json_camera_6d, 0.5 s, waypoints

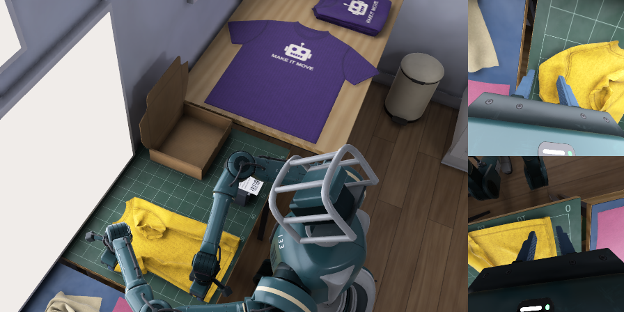R -95 431 1601, -6 60 80, -41 71 -57, 39. L -381 338 1630, -22 53 82, 41 -71 57, 45. Base. Camera 1579, 6 -61 -79
{"right": {"position": [-0.095, 0.431, 1.601], "rotation": [0.909, 0.363, -0.207, -0.413, 0.712, -0.567], "gripper": 0.039}, "left": {"position": [-0.381, 0.338, 1.630], "rotation": [-0.886, -0.459, 0.062, 0.408, -0.710, 0.574], "gripper": 0.045}, "base": [0.000, 0.000, 0.000]}

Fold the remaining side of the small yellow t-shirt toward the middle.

{"right": {"position": [-0.097, 0.451, 1.622], "rotation": [0.909, 0.362, -0.206, -0.413, 0.712, -0.568], "gripper": 0.039}, "left": {"position": [-0.386, 0.366, 1.663], "rotation": [-0.886, -0.459, 0.061, 0.407, -0.710, 0.574], "gripper": 0.045}, "base": [0.000, 0.000, 0.000]}
